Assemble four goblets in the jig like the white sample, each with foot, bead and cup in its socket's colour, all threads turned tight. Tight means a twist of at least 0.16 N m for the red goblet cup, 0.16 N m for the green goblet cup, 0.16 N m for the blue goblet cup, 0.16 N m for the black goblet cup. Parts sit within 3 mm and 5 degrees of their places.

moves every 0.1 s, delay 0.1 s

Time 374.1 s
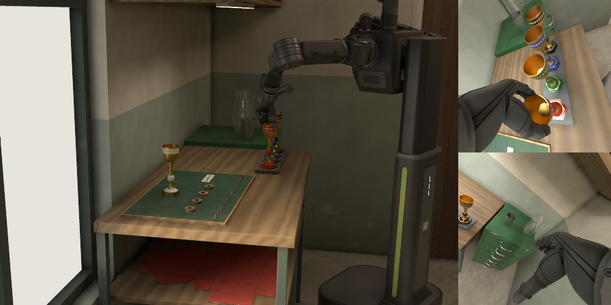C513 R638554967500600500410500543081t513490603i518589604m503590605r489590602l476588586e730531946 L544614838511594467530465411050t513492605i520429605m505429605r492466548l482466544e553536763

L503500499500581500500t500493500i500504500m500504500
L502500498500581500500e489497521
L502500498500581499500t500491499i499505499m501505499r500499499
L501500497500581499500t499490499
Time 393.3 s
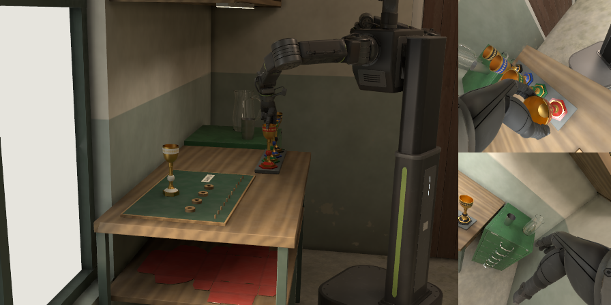C513 R638554967500600500410500544081t513490603i518589604m503590605r489590602l476588586e731530946 L544615838485594469460465415050t513492605i520430605m505429605r492465548l482465544e551537765

L502499498500581500500t499493499
L501499497500581500500i500504500m501505500e488497525
L501499497500580500500t498495500m501504500r500500501l500501501
L500499497499580500500t498496500i499503500m500503500r500501502
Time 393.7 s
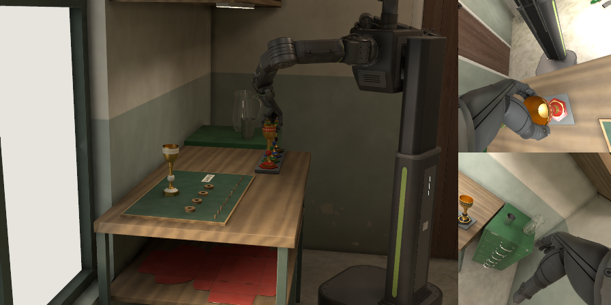C513 R638554967500600500410500543081t513490603i518589604m503590605r489590602l476588586e731530946 L543615838467594493409466477050t513492604i521430605m505429605r492464547l482465543e548536771

L500499497499577500500t499498500i499502500m500503500e491496521
L500499498499558500500t500499500i500501500m500501500r500500499l500499500
L500499499499531500500t501500500i500499500m500499500l500499499
L501499500499491501500t500501500i500499500m500499500
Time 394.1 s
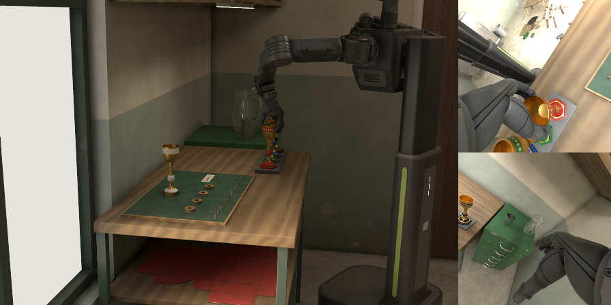C513 R638554967500600500410500544081t513490603i518589604m503590605r489590602l476588586e731530946 L543615838471594518418466547052t513493604i520429605m505429606r492465548l481465544e546535777

L501499501499457501500t500502500i500498500m500498500
L501500501500434501500t500502500i500497500m500497500e504502486
L501500501500424500500t500505500i500494500m500494500r500500501l500500501
L501500501501420500500t500505500r500501503
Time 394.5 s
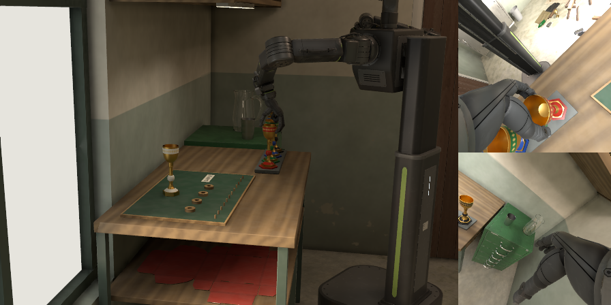C513 R638554967500600500410500544081t513490603i518589604m503590605r489590602l476588586e731530946 L543615838465594503407465510057t513495604i520426605m505425606r492464548l481465543e546535776

L500499501501419499500m500498500l501501503e509502478
L500499501501419500500r500501506l501502505
L499499501501419500500
L499499501501419500500i499500500l500501503
